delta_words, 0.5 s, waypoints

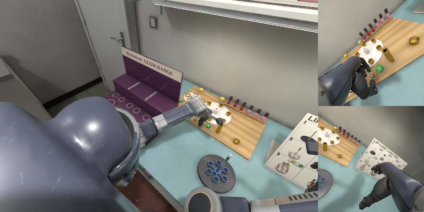R 420 411 111, 0 100 0, 77 0 63, 96, tips 15 -12 123, 21 106 124, 4 106 125, -13 107 122, -28 104 102. L 254 630 479, 0 100 0, -69 -1 -72, 14, tips 18 -27 106, 18 -67 108, 6 -44 75, -10 -40 66, -21 -39 59. Base. Head 51 46. Camera 686, 0 72 70, 100 0 0

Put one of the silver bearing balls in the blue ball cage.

R right 0 tipaway 0 L right 1 down 18 away 27 ccw 2 open 1t500500500i500500500m500500500r500500500l500500500
